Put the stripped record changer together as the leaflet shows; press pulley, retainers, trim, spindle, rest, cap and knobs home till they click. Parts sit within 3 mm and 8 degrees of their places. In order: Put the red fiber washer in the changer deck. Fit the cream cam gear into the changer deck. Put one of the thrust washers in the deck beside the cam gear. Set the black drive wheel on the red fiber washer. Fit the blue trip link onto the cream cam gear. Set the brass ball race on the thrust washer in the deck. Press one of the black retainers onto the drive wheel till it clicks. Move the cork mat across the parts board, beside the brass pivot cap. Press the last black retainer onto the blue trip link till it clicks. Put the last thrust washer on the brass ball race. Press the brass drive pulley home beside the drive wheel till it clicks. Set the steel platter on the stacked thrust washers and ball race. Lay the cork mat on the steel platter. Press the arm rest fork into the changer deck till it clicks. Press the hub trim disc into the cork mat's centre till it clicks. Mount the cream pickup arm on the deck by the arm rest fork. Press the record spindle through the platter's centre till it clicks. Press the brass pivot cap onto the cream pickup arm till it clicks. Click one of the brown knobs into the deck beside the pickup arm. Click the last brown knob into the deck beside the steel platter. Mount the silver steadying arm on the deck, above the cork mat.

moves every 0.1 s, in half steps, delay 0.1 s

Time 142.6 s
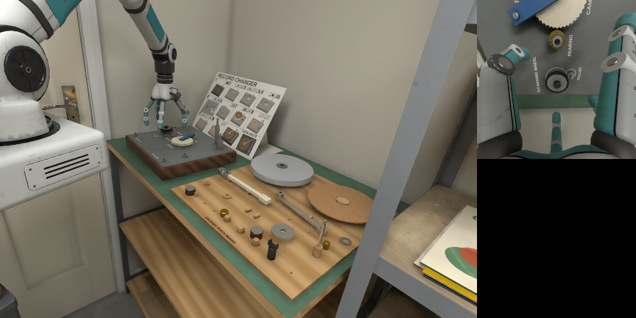C525 R432589513500600500404500527158t500403640i610464631m557579642r443578642l388464629e416471428

Rt500487491
Rr496505496
Rt500497498
R499498498 B500499500
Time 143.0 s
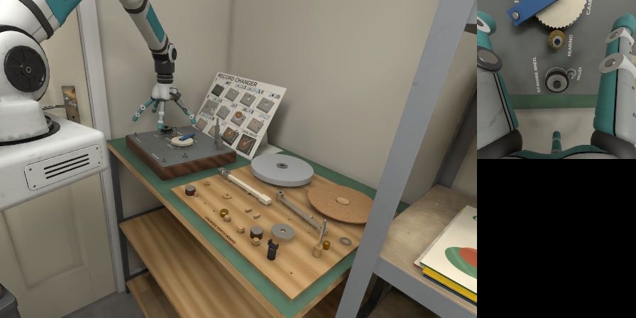C525 R432589513500600500404500527158t500383627i609465633m568593630r431595629l389464629e416471428

R496498501 B500498500
R494498502 B499496500
R492498506 B498494500
R489498508 B498492500
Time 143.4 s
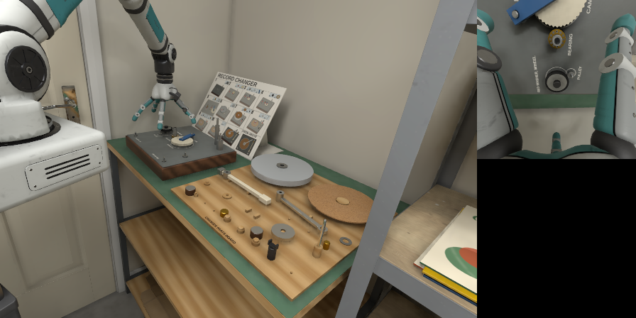C525 R432590513500600500404500527158t500383627i609465633m568593630r430596629l389464629e417472428

R487498509 B498491500
R485498513 B498489500
R483498514 B498488500
R482496516 B498487500
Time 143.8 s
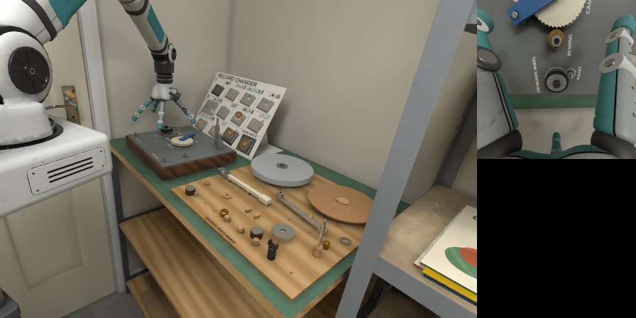C525 R432590513500600499404500527158t500383627i609465633m568593630r430596629l389464629e419474427

R479498515 B497486500
R476498517 B497485500
R477498519 B497484500
R476498522 B497484500
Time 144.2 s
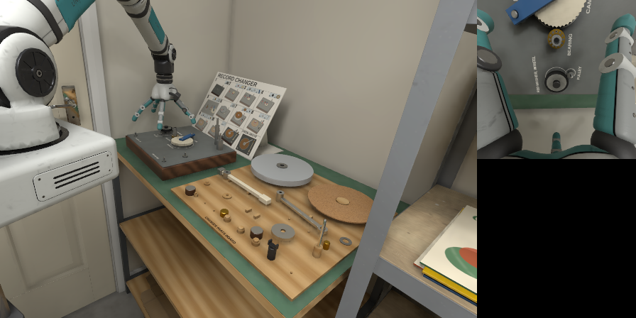C525 R431589513500600499404500527158t500383627i609465633m568593630r430596629l389464629e421476425

R477498519 B496484500
R477496519 B496484500
R475496520 B497484500
R476500517 B497484500
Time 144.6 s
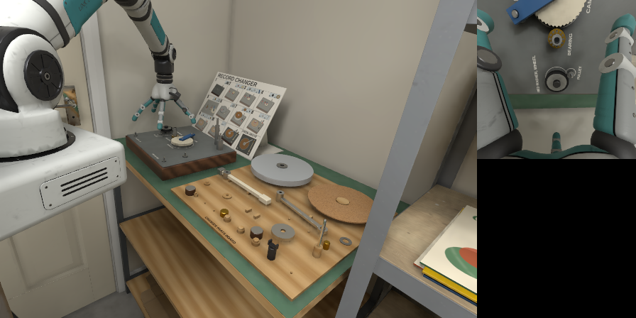C525 R431589513500600500404500527158t500383627i609465633m568593630r430596629l389464629e424480422

R477500519 B497485500
R478498518 B497486500
R480496517 B497486500
R480496514 B497487500
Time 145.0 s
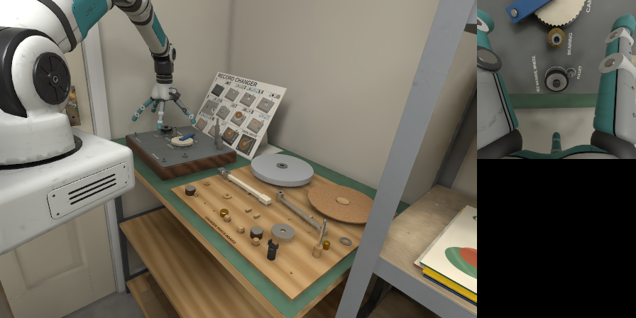C525 R431590513500600499404501527158t500383627i609465633m568593630r430596629l389464629e426484420

R484498512 B498488500
R485498510 B498490500
R489498508 B498492500
R490498507 B498493500
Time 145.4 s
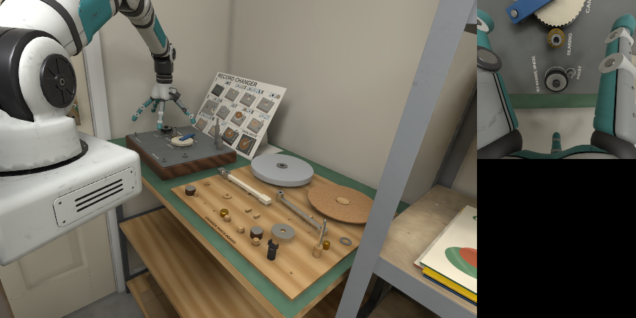C525 R431589513500600499404500527158t500383627i609465633m568593630r430596629l389464629e428487419

R492498506 B499495500
R497496502 B499496500
R497496500
hold
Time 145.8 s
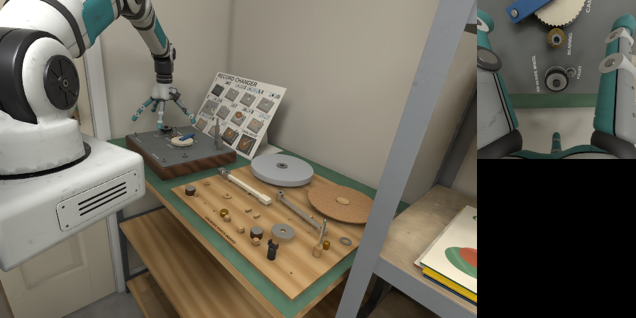C525 R431589513500600500404500527158t500383627i609465633m568593630r430596629l389464629e429488418

hold
hold
hold
R502484496t500502501i502500497m499500500r501498501l502501501
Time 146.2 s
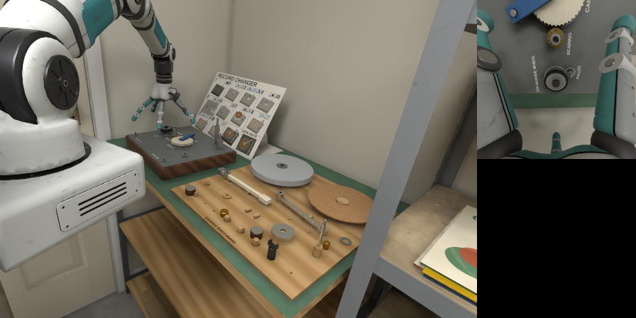C525 R431589513500600500404500527158t500383627i609465633m568593630r430596629l389464629e429488418

R507468493i501500498m498498502r502498502l503501502
R525448480500502500500t500506505i495502503m494492507r506493507l509503507
R545438466t500502502i502499497m500501500r501499501l499500500
R567442453500504500500i504499495m501502498l498499499
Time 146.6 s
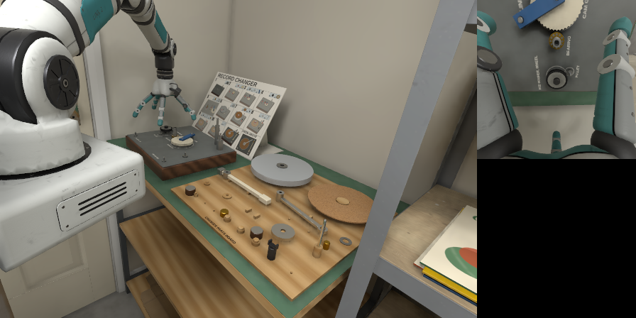C525 R435582510500600500404500528158t500387630i603467637m565589634r434591633l394466634e431480414

R582458442500506500500i506498493
R590472436500506500500t500499499
R591480435500506500500
R591486435
